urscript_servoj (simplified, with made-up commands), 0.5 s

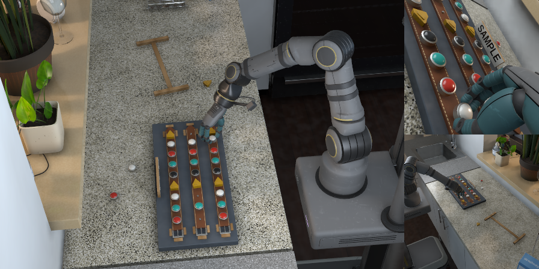R joints 77 20 41 115 33 42 -94, 420 -169 48, 0 0 -100, 86 52 0, 18, tips 13 24 104, 20 55 105, 5 55 105. Torso joints 579. Base. Camera 512 1194 1481, -3 -69 -72, -100 7 -3
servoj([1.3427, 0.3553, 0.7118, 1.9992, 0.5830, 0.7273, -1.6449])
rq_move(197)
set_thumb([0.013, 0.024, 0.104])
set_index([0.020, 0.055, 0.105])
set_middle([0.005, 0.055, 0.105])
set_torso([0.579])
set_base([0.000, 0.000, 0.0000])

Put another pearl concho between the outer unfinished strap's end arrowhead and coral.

servoj([1.3467, 0.3606, 0.7131, 1.9991, 0.5832, 0.7215, -1.6505])
rq_move(244)
set_thumb([0.013, 0.035, 0.101])
set_index([0.019, 0.049, 0.103])
set_middle([0.005, 0.049, 0.102])
set_base([0.000, 0.000, -0.0001])
